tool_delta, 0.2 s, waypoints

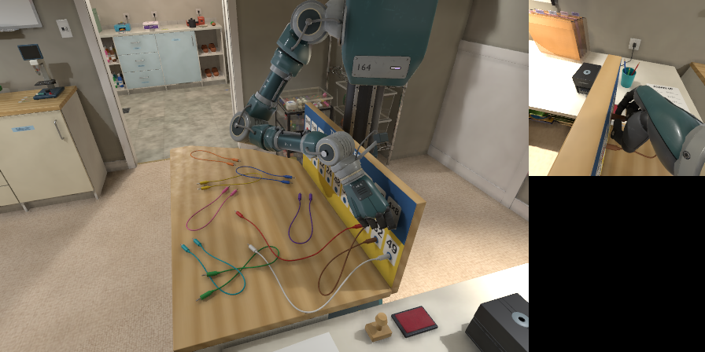R 277 514 559, 49 87 6, 12 0 -99, 0, tips 15 36 106, 19 56 108, 7 45 63, -10 43 56, -22 42 51. Base. Camera 689, -2 55 84, 100 4 0

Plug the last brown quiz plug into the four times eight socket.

R500500500500500500501t500499500i500501500m500500500r500500500l501500501 B500500500
